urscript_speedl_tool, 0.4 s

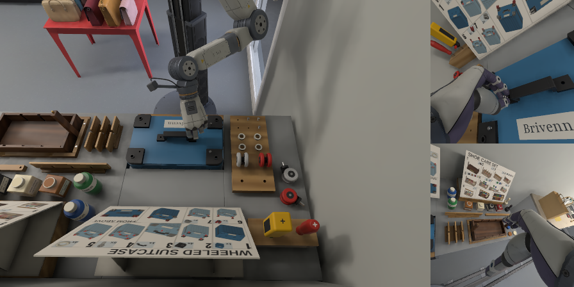R -431 258 571, 0 100 0, -63 0 -78, 96, tips 15 -12 123, 21 106 124, 4 106 125, -13 107 122, -28 104 102. L -74 658 410, 3 100 1, -24 0 97, 1, tips 15 -38 124, 24 -55 125, 6 -54 125, -10 -41 63, -21 -40 57. Base. Camera 723, 1 87 49, 100 -1 0

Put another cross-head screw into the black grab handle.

speedl(in_tool([0.000, 0.000, 0.000, 0.00, 0.00, 0.00]), a=5) # right
rq_move(0) # right
set_thumb([0.000, 0.000, 0.000]) # right
set_index([0.000, 0.000, 0.000]) # right
set_middle([0.000, 0.000, 0.000]) # right
set_ring([0.000, 0.000, 0.000]) # right
set_little([0.000, 0.000, 0.000]) # right
speedl(in_tool([0.000, 0.000, 0.012, 0.00, 0.00, 0.00]), a=5) # left
rq_move(254) # left
set_thumb([0.000, 0.000, 0.000]) # left
set_index([0.000, 0.000, 0.000]) # left
set_middle([0.000, 0.000, 0.000]) # left
set_ring([0.000, 0.000, 0.000]) # left
set_little([0.000, 0.000, 0.000]) # left
set_base([0.000, 0.000, 0.000])
